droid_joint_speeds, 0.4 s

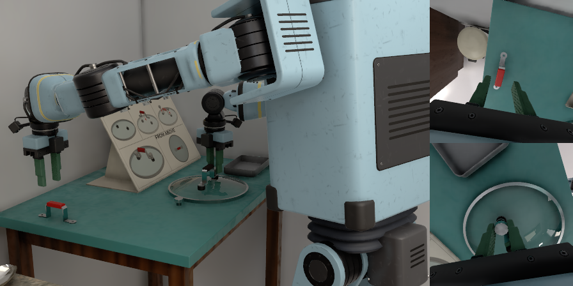R joints 65 7 -66 56 53 -87 -55, 533 -76 55, 0 -1 -100, -99 -15 0, 23. L joints 77 34 -72 39 75 -81 28, 586 425 108, 1 -1 -100, 42 -91 1, 41. Torso joints 519. Base. Camera -700 906 528, 76 -60 -24, -62 -78 0

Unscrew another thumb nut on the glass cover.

[0.10, 0.04, -0.22, 0.01, 0.19, 0.10, -1.94, 0.86, 0.00, 0.00, 0.00, 0.00, 0.00, 0.00, 0.00, 0.63, 0.000, 0.000, 0.000, 0.000]
